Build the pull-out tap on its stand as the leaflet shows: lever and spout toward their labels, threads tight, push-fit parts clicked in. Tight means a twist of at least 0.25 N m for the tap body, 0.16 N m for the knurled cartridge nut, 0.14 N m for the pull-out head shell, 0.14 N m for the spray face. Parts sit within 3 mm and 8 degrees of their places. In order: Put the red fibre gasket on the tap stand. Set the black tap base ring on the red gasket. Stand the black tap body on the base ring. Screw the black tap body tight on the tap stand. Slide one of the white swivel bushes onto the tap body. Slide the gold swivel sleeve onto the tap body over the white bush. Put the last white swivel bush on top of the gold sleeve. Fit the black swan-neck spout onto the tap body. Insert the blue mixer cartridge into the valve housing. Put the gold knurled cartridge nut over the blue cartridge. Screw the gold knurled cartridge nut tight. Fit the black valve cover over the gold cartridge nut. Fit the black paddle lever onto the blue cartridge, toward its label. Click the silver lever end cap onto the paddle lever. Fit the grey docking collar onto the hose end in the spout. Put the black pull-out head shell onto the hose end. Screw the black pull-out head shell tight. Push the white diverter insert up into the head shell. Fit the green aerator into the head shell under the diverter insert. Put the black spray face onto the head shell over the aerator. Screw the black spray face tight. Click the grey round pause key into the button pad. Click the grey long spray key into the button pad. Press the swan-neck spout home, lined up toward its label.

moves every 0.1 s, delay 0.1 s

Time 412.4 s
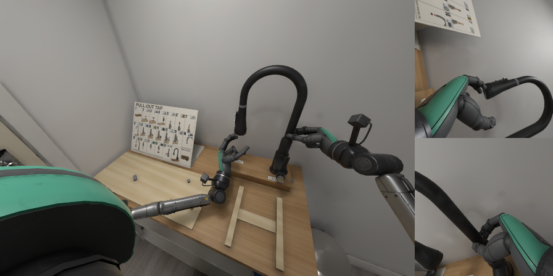C536 R575575356432540562567499574018t526529624i523562624m508562623r490543556l478542551e589587229 L528583361576443532539500408066t515494625i525411625m507413626r490460566l478461559e428593295 E532531

L518500497i498503500
L518501501
L517501505i500498500
L515501509
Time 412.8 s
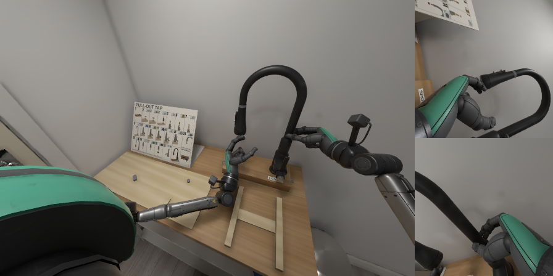C536 R575575356432540562567499574018t526529624i523562624m508562623r490543556l478542551e588587229 L536582360576443531538501408064t515494625i523416625m507413626r490460566l478461559e435595295 E532531

L512501513
L509500517i501496501
Rt490542478i498482493 L505500519
L500499520i501493500
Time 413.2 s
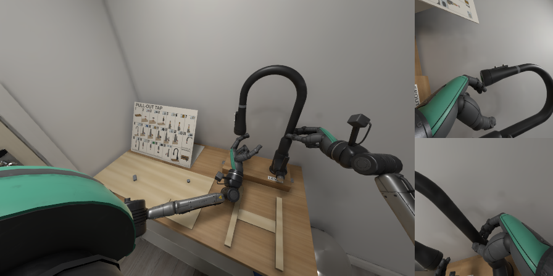C536 R575575356432540562567499574018t526529624i523562624m508562623r490543556l478542551e588587229 L540583364576443531538501407063t515493625i523418626m507413626r490460566l478461559e440596296 E532531

L495499520i502492499
L490499519i502491499
L486499516
L483499512i503494499
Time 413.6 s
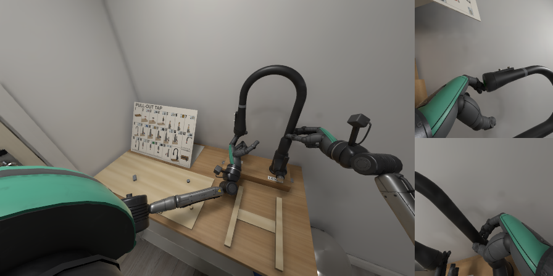C536 R575575356432540562567499574018t525529624i523562624m508562623r490543556l478542551e588587229 L539583371576443531537500407066t515493625i522412626m507413626r490460566l478461559e441594299 E532531

L482499507
L481500503
L482501498i502502500
L484501494i501504501e484496499
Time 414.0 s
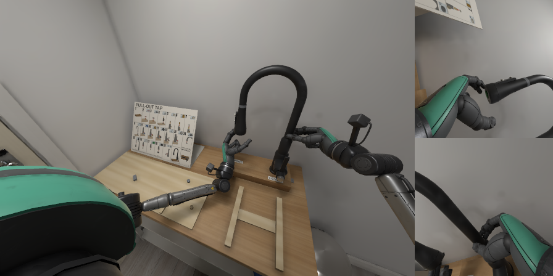C536 R575575356432540562567499574018t525529624i523562624m508562623r490543556l478542551e588587229 L531582372576443531538501407068t515493625i525407625m507413626r490460566l478461559e434592299 E532531

L488501491i500504501
L492501488i499505501
L497503482i499505500
L504506474i499505500
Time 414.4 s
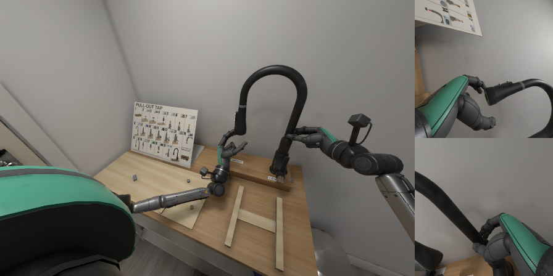C536 R575575356432540562567499574018t525529624i523562624m508562623r490543556l478542551e589587229 L527582366576443531538501408067t515494625i525409625m507413626r490460566l478461559e429591297 E532531

L515507475
L528506484i499505500
L533505501i499501500
L530503518i500499500
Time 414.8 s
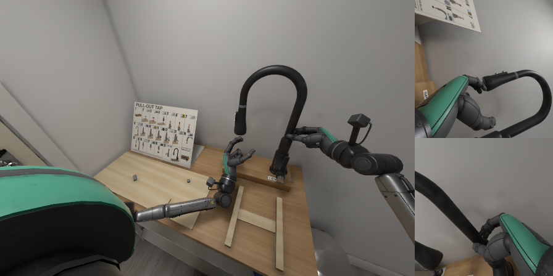C536 R575575356432540562567499574018t525529624i523562624m508562623r490543556l478542551e588587229 L535585359576443531538500408065t515494625i524415625m507413626r490460566l478461559e432594294 E532531

R497506503 L517502530i500498500
R497503503 L500501535
R497500503 L483501531
R497498503 L470501519
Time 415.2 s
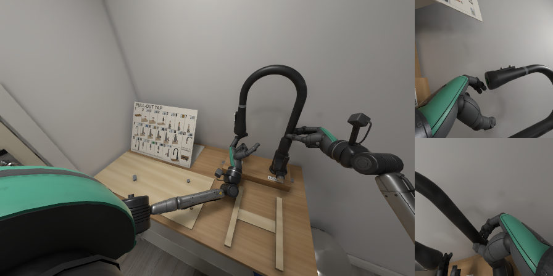C536 R575575356432541561567500574018t524529624i523562624m508562623r490543556l478542551e588586229 L538585371576443531538501407065t515493625i524413625m507413626r490460566l478461559e441594299 E532531

R497497503 L472501508
Rt494542478i498483494 L485500502
L496500501
hold
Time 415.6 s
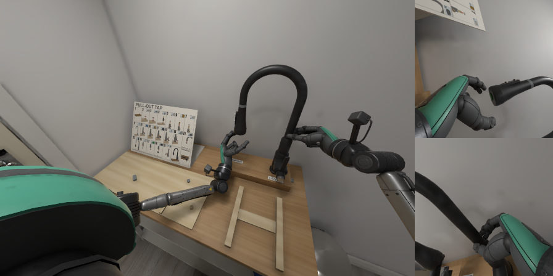C536 R575575356432541561567500574019t524529624i523563624m507562623r490543556l478542551e589586229 L531585373576443531538501407066t515493625i524413625m507413626r490460566l478461559e435592299 E532531

hold
hold
hold
L499502501
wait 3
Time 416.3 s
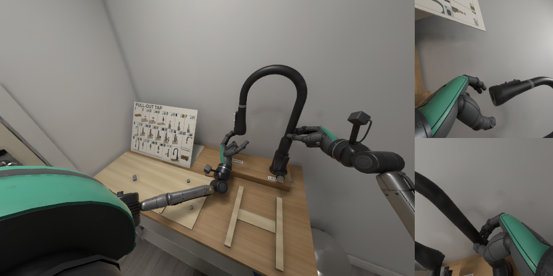C536 R575575356432541561567500574019t524529624i522563624m507562623r490543556l478542551e588586229 L530585373576443531538501408066t515493625i524413625m507413626r490460566l478461559e435592299 E532531

L497499505499507500500
L495497509498515500500
L494491508498517501500
L496487505498515501500
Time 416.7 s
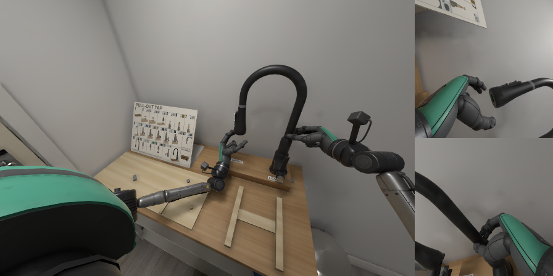C536 R575575356432541561567500574019t524529624i522563624m507562623r490543556l478542551e588586229 L529584375580443521526499403066t515493625i524413625m507413626r490460566l478461559e429587303 E532531

L499485502499509500500
L500487501
Rt496542478m498481490 L500493501500501500500
hold
